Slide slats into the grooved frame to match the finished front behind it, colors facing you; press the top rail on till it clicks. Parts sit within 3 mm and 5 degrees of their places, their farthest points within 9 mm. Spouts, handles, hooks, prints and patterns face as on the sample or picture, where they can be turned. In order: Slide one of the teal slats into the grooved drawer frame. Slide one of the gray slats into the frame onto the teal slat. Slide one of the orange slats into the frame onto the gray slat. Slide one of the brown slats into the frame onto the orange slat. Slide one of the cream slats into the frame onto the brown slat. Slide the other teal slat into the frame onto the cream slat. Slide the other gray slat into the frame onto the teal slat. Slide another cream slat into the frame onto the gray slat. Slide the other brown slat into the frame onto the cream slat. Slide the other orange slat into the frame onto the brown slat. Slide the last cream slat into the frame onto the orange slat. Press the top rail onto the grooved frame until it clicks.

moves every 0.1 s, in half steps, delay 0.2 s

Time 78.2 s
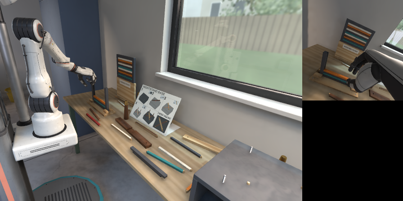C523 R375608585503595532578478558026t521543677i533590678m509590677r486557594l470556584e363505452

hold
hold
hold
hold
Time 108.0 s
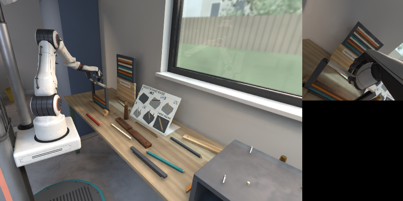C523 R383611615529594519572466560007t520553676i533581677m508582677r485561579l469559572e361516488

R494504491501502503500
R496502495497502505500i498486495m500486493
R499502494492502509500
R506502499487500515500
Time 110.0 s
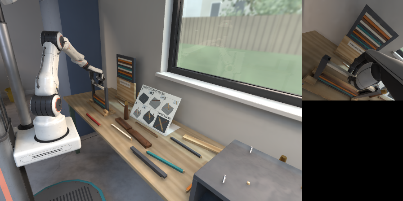C523 R384618615508600504578491562008t520553676i534581677m509582677r485561579l469559572e365518492

R499556497t503525491m499487494
R501556496t503526490i498487495
R499556497t503527490i498486495m499486494
R501548498
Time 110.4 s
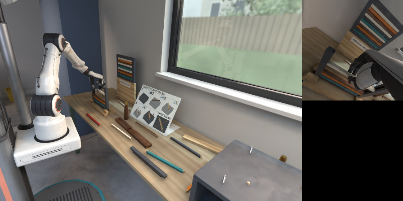C523 R384630615508600504578491562008t520552676i533581677m509582677r485561579l469559572e364521496

R499538497
R499526497t503526490i497487495m498487494
R499514497
R501506498t503525491i498488495
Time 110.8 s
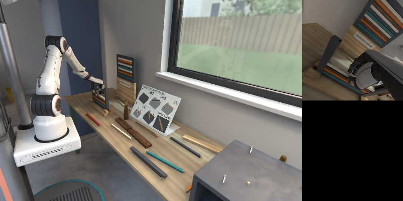C523 R384641615508600504578491562007t521552676i534580677m510582677r485561579l469559572e364524501

hold
hold
R501502496t502519494i498491497m500490496
R501498496t501507498i499497499m500497499
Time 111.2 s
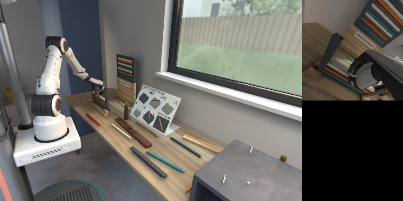C523 R384643615508600505578491562007t520552676i534580677m508582677r485561579l469559572e364525502

Rt500499500i500501500m500501500
R502498497t500499500i500501500
R501490498t500498500i500501500m500501500
R501478498t500498500i500502500m500502500
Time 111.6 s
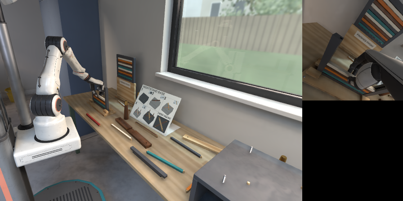C523 R384643615508600504578491562010t520551676i534582677m508583678r485561579l469559572e364525501

R502462497t500494500i500506500m500506500r500499502l500499502
R504446493t501494500i500506500r500500505
R520430485502500501500r500499506l501497507
R535420473504500501500r500499504l501499504
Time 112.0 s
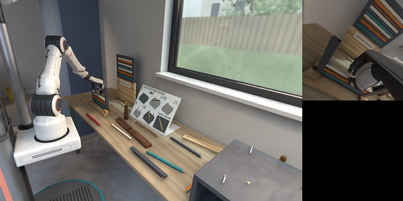C523 R384639615508600504578491562017t520548676i534585677m508586678r485561580l468559573e364523500

R550416461509500501500i500501500r501496506l501498507
R556418456512498501500r501497505l501499506
R562422450516498498500r500498505l501499505
R565426447518500498500r500500503
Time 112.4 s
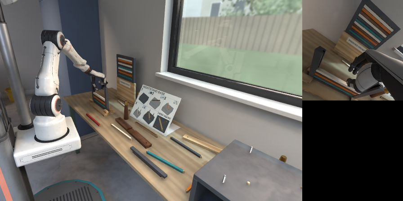C523 R391622610507599508578489562025t521543676i534589677m508590678r486559587l469556579e367516488

R567430444517500497500r500500503l501500501
R569434445514500497500r500500502
R570438443512500496500
R571440442509498494500
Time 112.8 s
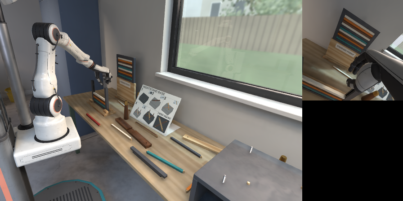C523 R405606600508597521577480561025t521543676i534590677m508590678r486557593l470555584e371508468

R572442440502498494500
R575444439499498494500
R575450439497498493500
R574454437496498492500
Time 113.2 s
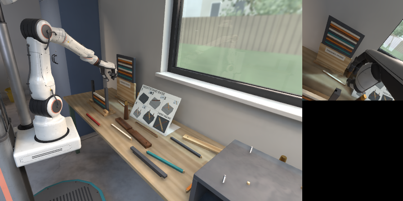C523 R420593588511595528575474561025t521543676i534590677m508590678r486557594l470555584e371505452

R576460433496498492500
R578464432497498493500
R578472427497498493500
R578478425496498492500
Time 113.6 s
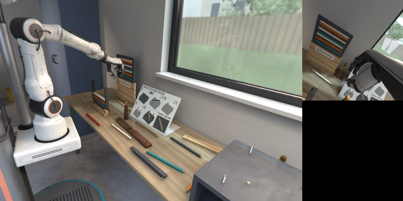C523 R437583574515595526572472563025t521543676i534590677m508590678r486557594l470555584e367505441

R576486423496498492500
R577492422494498494500
R574500422494498494500
R569506423494498494500
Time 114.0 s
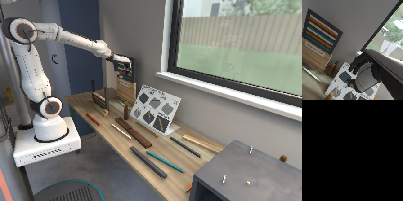C523 R454579559518595525569470565025t521543676i534590677m508590678r486557594l470555584e363506436

R563512424494500494500
R564516423493498493500
R562524423493498493500
R559530419494498494500
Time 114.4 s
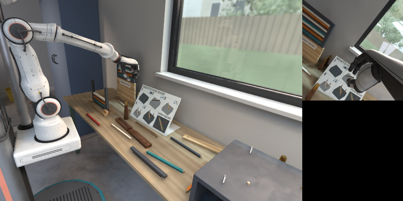C523 R469580542521595522567470567025t521543676i534590677m508590678r486557594l470555584e360506438

R559534417493498496500
R559538417493498496500
R553544418493496496500
R550548415493496496500
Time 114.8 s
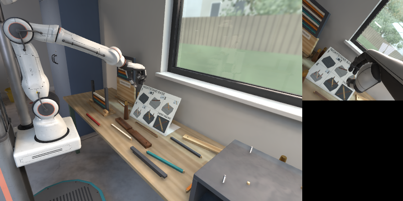C523 R482586525524595519564469570025t521543676i534590677m508590678r486557594l470555584e361505441

R548548414492498494500
R545552415492498494500
R543556418493498496500
R540558419494498498500
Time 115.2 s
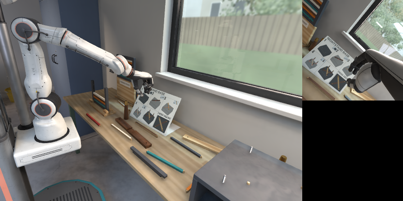C523 R494595507527595516561470573025t521543676i534590677m508590678r486557594l470555584e368505445

R538560419492498497500
R535562420492498497500
R534564421494498498500
R534566421497498501500
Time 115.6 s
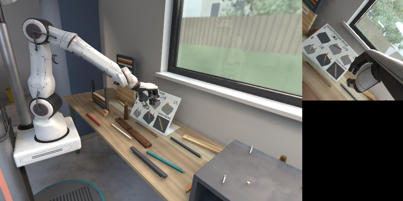C523 R503608489529595513559472575025t521543676i534590677m508590678r486557594l470555584e379506446

R534566421501498503500
R533568423504498505500
R532570425507498504500
R531572422510498507500
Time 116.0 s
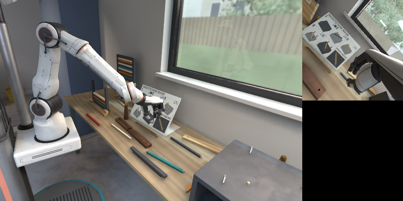C523 R511623472528595513558473577025t521543676i534590677m508590678r486557594l470555584e395509443

R530572424512500508500
R530572424511500505500
R528566434509500504500
R523556445505500503500
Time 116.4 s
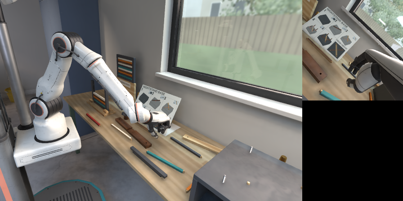C523 R518639455522595521558470576025t521543676i534590677m508590678r486557594l470555584e414518433

R515542460502502501500
R508526474
R505512486
R501502496498500499500
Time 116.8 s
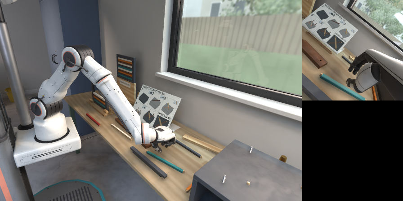C523 R523651443519595526558467574025t521543676i534590677m508590678r486557594l470555584e426529424

hold
hold
hold
hold
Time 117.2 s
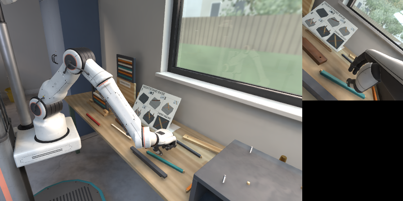C523 R524653441520595526559467574025t521543676i534590677m508590678r486557594l470555584e428531423

hold
R498498503
R495498504
hold
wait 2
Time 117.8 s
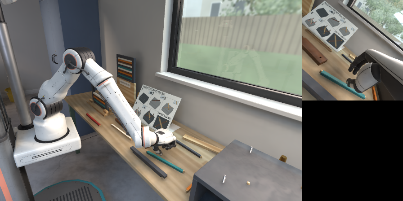C523 R524653442520595526559468574025t521543676i534590677m508590678r486557594l470555584e427530423

R499506502499500502500
R501516503495500504500
R501522503490500508500
R502526504485500512500
R501528506481500514500
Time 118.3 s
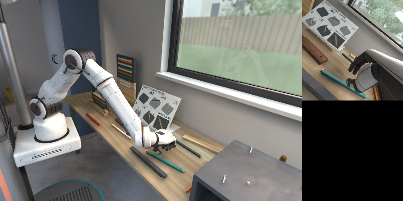C523 R524655442519595524559470575025t521543676i534590677m508590678r486557594l470555584e428531424

R501530506481500514500
R501534503486500510500
R499538502492500504500
R499532502
